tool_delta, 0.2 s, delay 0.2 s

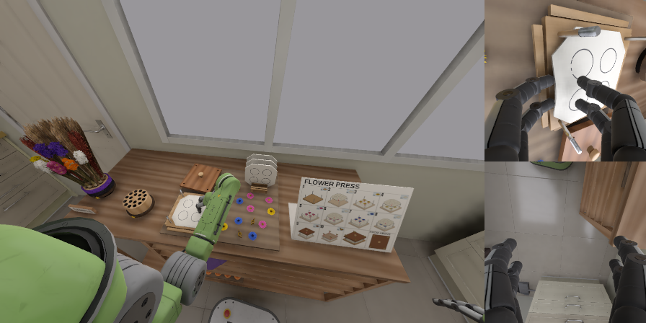R 585 620 -24, 0 100 0, 3 0 100, 126, tips 18 -74 147, 18 74 147, -18 74 147, -18 -74 147. L -179 720 401, -49 87 7, -86 -50 12, 30, tips 18 23 147, 18 -23 147, -18 -23 147, -18 23 146. Base. Camera 774, 0 70 72, 100 0 0

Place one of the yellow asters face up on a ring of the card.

R500500500m500500500 L499498487505500500499t500500500i500500500m500500500r500499500 B500500500
